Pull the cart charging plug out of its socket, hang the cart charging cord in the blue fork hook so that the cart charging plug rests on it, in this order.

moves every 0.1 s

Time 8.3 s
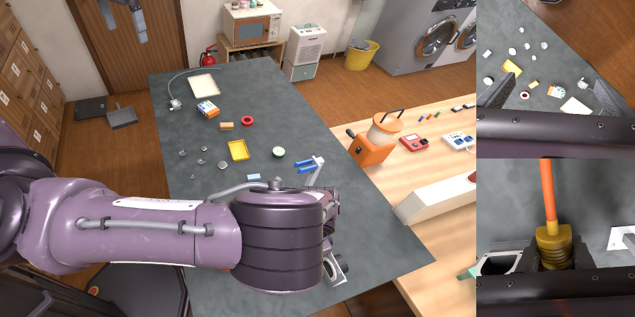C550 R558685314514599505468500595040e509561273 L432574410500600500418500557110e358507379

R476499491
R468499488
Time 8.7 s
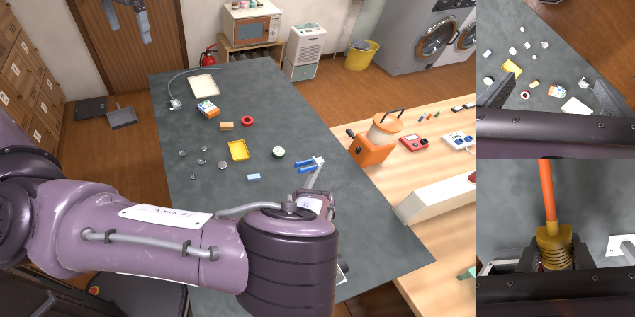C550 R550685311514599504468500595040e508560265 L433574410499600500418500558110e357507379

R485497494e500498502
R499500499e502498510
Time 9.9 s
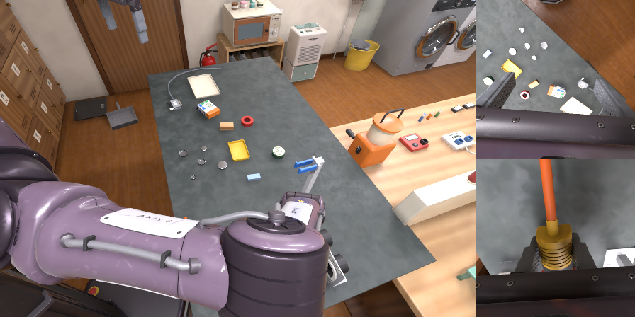C550 R546684310513599504468500595040e507559264 L432574410500600500418500557110e358507379

hold
R490495497500500499500
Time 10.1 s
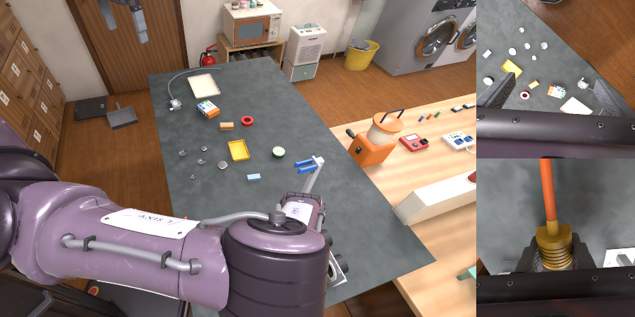C550 R546684310513599504468500595040e507559264 L432574410500600500418500557110e358507379

R483492496501500496500
R485483501503500491500e492496477
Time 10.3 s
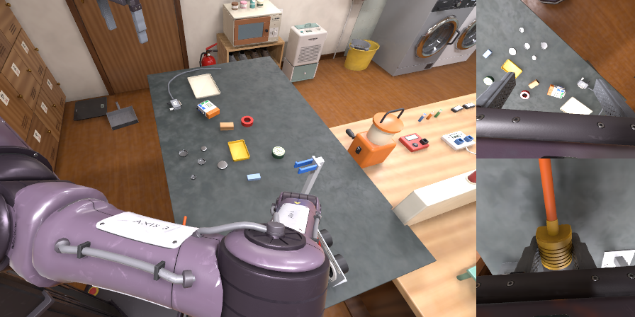C550 R542683309516599505468500595040e506559260 L432574410500600500418500557110e358507379

R490473505505500487500e490488479
R493467509506501484500e490481486
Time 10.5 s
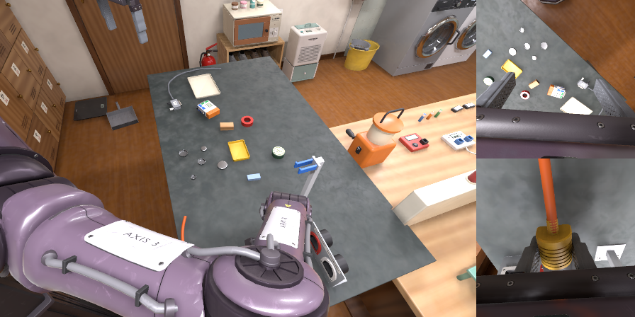C550 R540678310525596509468500595040e504557254 L432574409500600500418500558110e358507379

R494465510506501482500e491477494
R495464510505500482500e491476499
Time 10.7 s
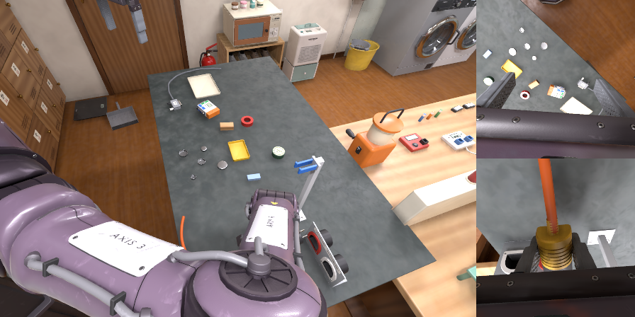C550 R540672312535593511469500595040e501551253 L432573409500600500418500557110e358507379

R495464510506500482500e491478500
R496465510506500482500e492480500
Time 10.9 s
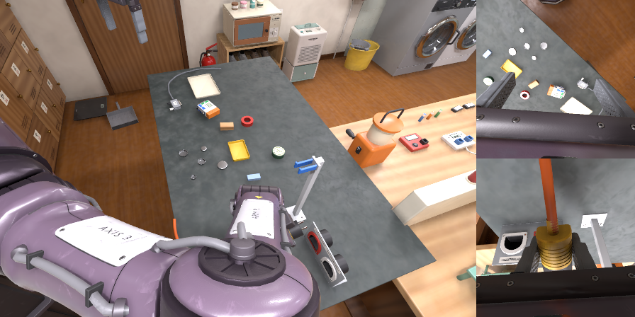C550 R538662315551585516469501595040e499546253 L431574410500600500418500557110e359507379

R496465510506500483500e494485501
R496464510506500483500e495489501
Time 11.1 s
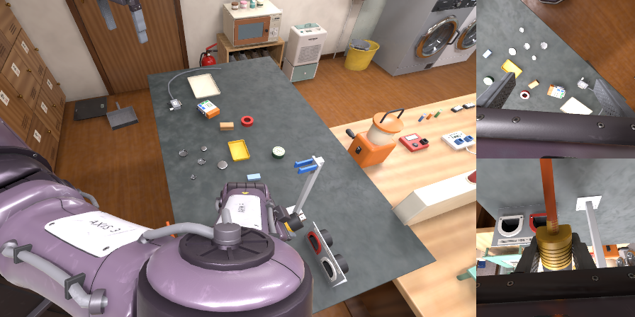C550 R538655317561577519469500595040e497542253 L432574410500600500418500557110e359507379

R497463511506500482500e496497495
R497464511506500482500e497507486
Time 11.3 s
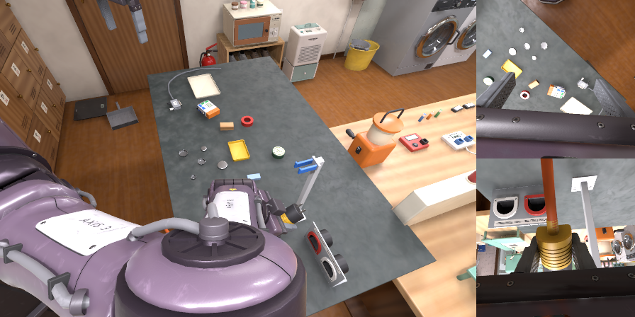C550 R537647320571567523469500595040e496540252 L432574410500600500418500558110e359507379

R497464511506500482500e498508487
R497463511506500482500e500501499
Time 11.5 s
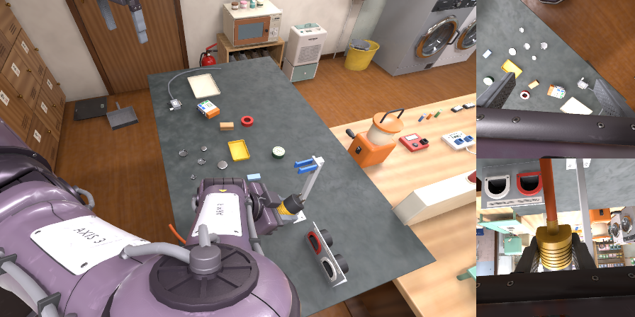C550 R537639322579555525469500595040e495541249 L432574410500600500418500557110e359507379

R497463510506501482500
R497463511506500482500
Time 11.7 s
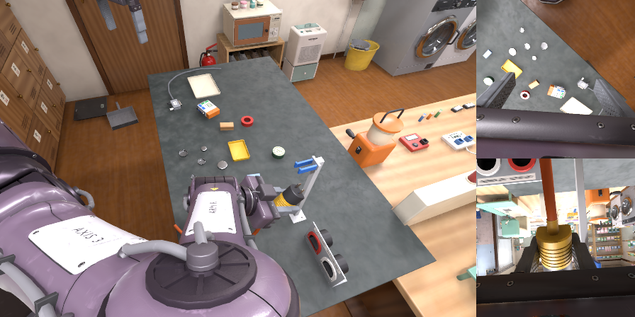C550 R537631324586543527470501595040e495540250 L432574409500600500418500558110e359507379

R497462511507500482500
R496464511506500483500
